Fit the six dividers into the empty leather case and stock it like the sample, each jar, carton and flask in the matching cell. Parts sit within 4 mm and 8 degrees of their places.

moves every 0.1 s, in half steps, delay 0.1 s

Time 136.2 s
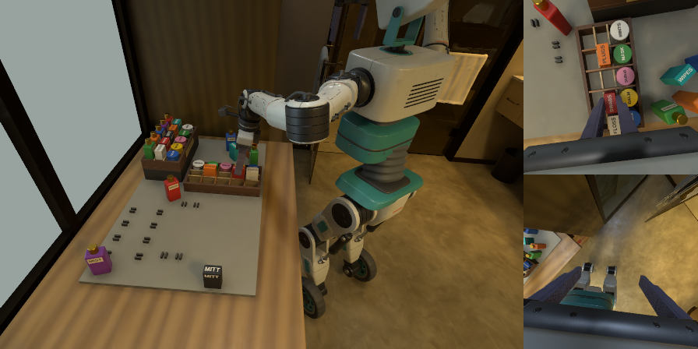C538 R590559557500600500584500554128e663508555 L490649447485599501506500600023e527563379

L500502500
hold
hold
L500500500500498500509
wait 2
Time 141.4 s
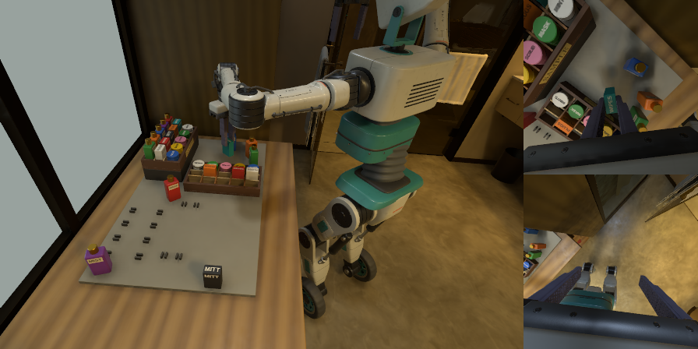C538 R590559557500600500584500554128e663507555 L476641479499600501567500574023e497571406

L434454417500446500500
L434456416498446501500e521498471
L434464417498446501500e518502479
L439480424500450500500e512502485
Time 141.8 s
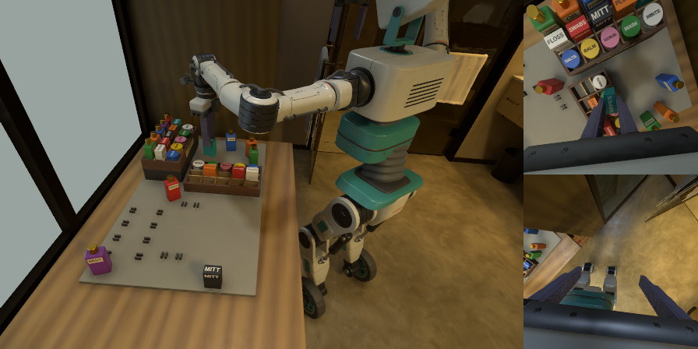C538 R590559557500600500584500554128e663507555 L461630460500600501532499595023e503569398

L460520448498468501500e509496490
L480558475499484503500e504498494
L494564494
L498546501
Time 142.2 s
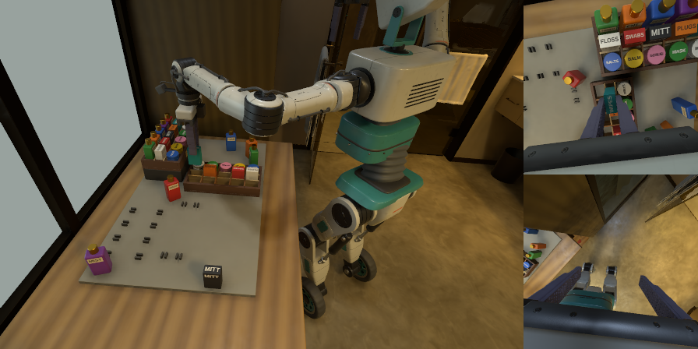C538 R590559557500600500584500554128e663508555 L452634448500600500506500600023e505569395

L502524499
hold
hold
hold
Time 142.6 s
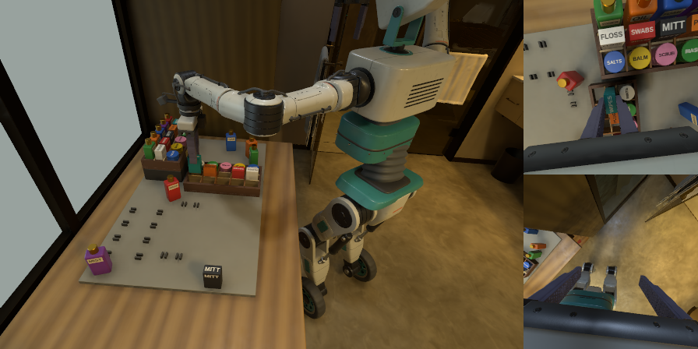C538 R590559557500600500584500554128e663508555 L452640448499600500505500600023e506569395

L501502502499500498500
L501506504
L501512504
L501516502
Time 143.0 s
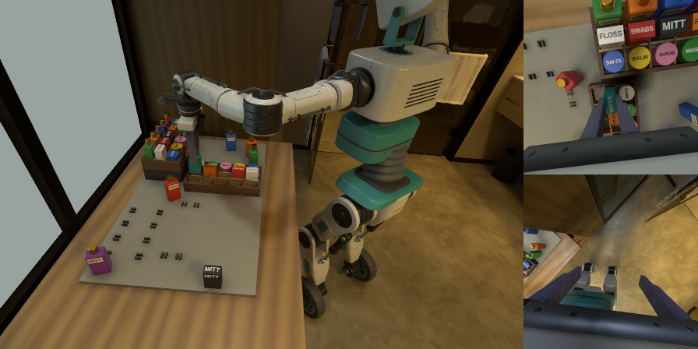C538 R590559557500600500584500554128e663508555 L452642449500600500505500600023e505569395

L500520500
L500524500
L500526500
L500526500
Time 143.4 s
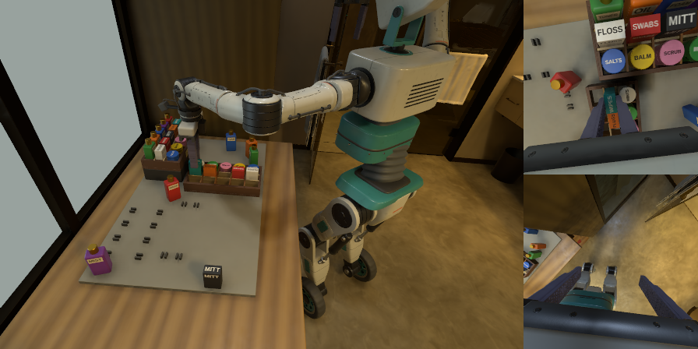C538 R590559557500600500584500554128e663508555 L452647449500600500505500600023e505569396

L500520500
L500514500
hold
hold
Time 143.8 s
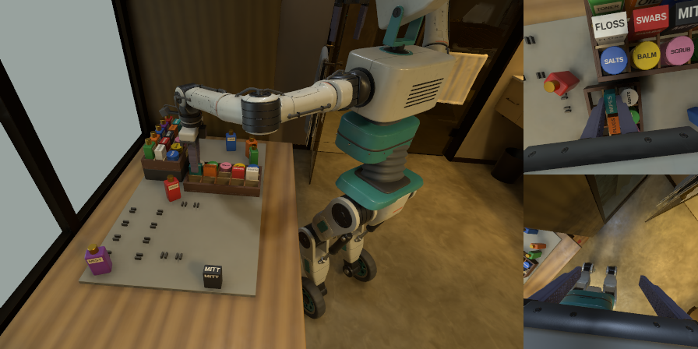C538 R590559557500600500584500554128e663508555 L452650449500600500505500600023e504569396

hold
L500500500500500500510
hold
hold
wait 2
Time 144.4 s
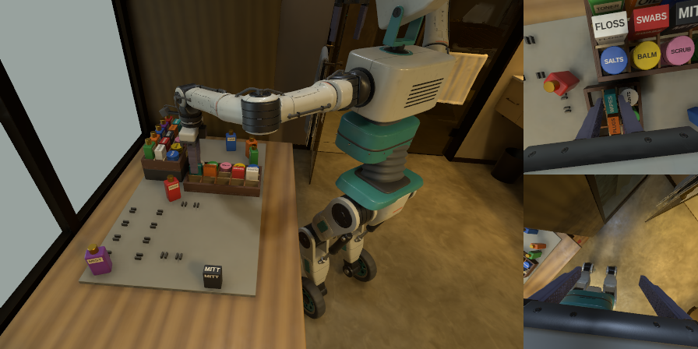C538 R590559557500600500584500554128e663508555 L452650449500600500505500600033e504569396

hold
L499472498
L502446493
L512442462499500498500
L520456427501500496500
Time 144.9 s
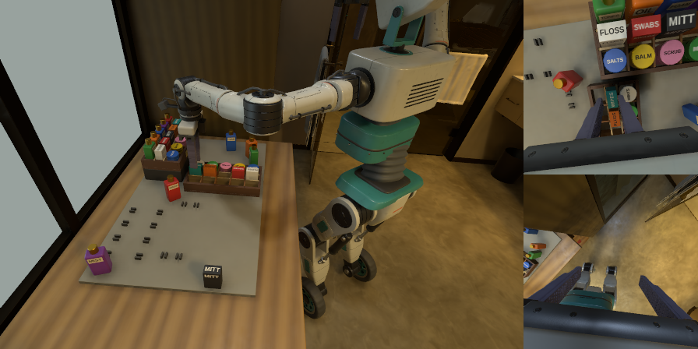C538 R590559557500600500584500554128e663508555 L453641445500600500506500600033e507568393

L528478401500500494500e555488451
L532496389499500492503e561492451
L533506384499500492500
L531506385500500494504
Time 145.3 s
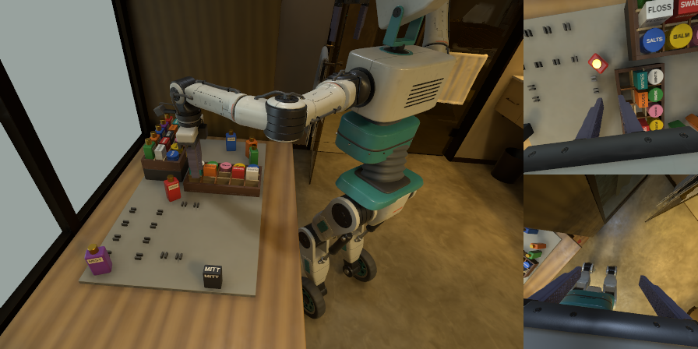C538 R590559557500600500584500554128e663507555 L460639422505600500505499600033e520565383

L531506385500500494500
L533506384497500492505e552498473
L533506384497500492500
L531506385500500494500
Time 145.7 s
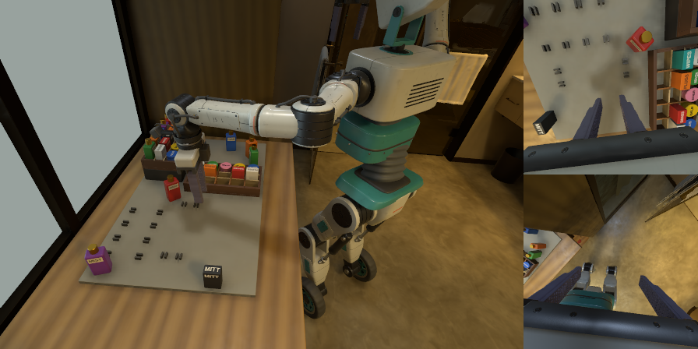C538 R590559557500600500584500554128e663507555 L467640396510599500506499600038e532564376

L530504383498500494500
L533504384497500492500
L533506386497500492500
L532506387498500494503
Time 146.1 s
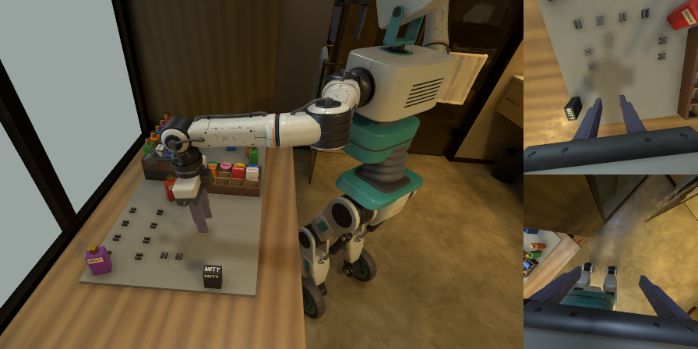C538 R590559557500600500584500554128e663507555 L474641370516599500505499600038e538563374

L530504389498500494500
L527506399498500494500
L517512430
L509518465
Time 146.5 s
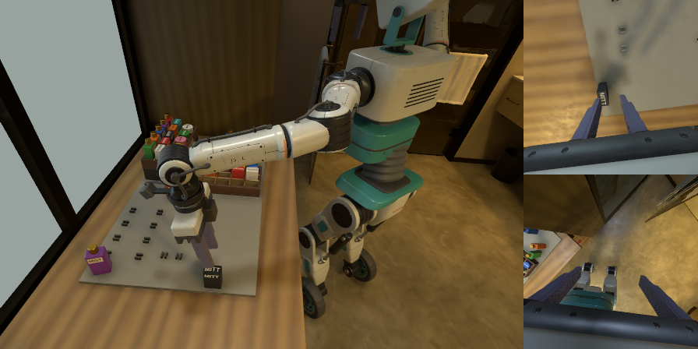C538 R590559557500600500584500554128e663507555 L479642350519598500505499600041e537565374

L502514487497500499500
hold
hold
hold
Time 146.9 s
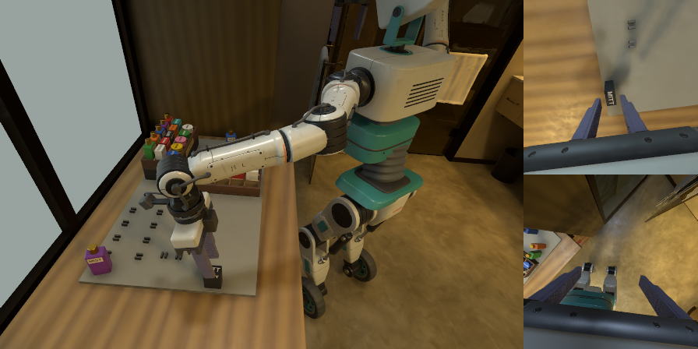C538 R590559557500600500584500554128e663507555 L480645348520598499505500600041e536566374

L500514500
L501530502500502500500
L499532503
L500524500
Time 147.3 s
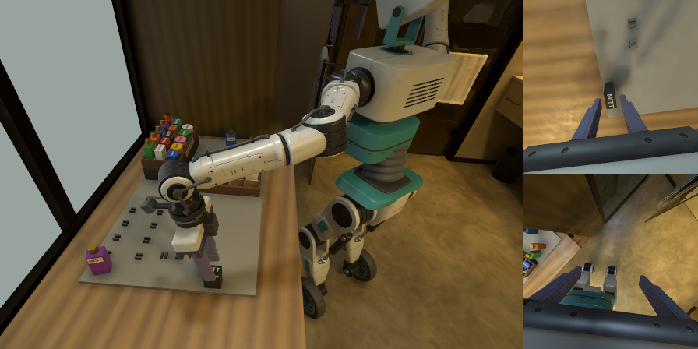C538 R590559557500600500584500554128e663507555 L480649348520598499506500600041e536568374

L500514500
hold
hold
L500498500500500500481
hold
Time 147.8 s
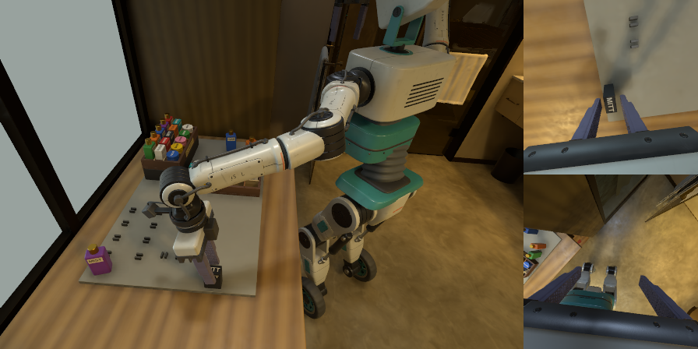C538 R590559557500600500584500554128e663507555 L480651348520598499506500600041e536569374

hold
hold
hold
hold
L500476511500510500500
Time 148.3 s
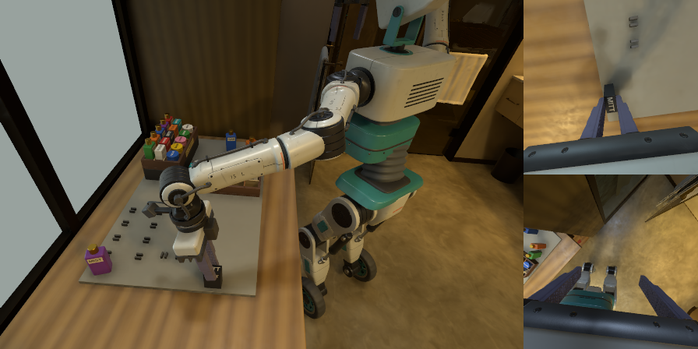C538 R590559557500600500584500554128e663507555 L480651348520598499506500600024e536569374

L500454523500524500500
L501458544500542500500
L499474562500558500500
L498482571500566500500
